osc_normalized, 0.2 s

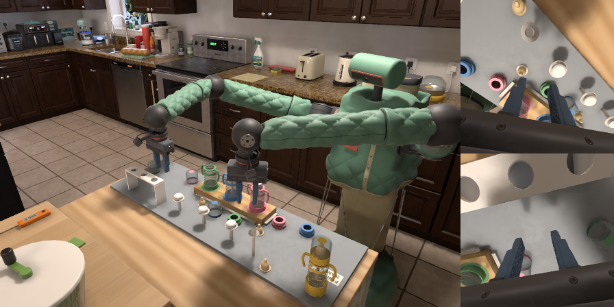R 825 -546 102, 0 0 -100, -1 -100 0, 42. L 871 -100 165, 0 -1 -100, 49 -87 0, 34. Base. Camera 1521 376 721, -69 -57 -45, -63 78 -1

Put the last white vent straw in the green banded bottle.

[0.000, 0.000, 0.000, 0.000, 0.000, 0.000, 0.25, 0.144, 0.182, -0.062, 0.000, 0.000, 0.000, 0.39, 0.000, 0.000, 0.000]
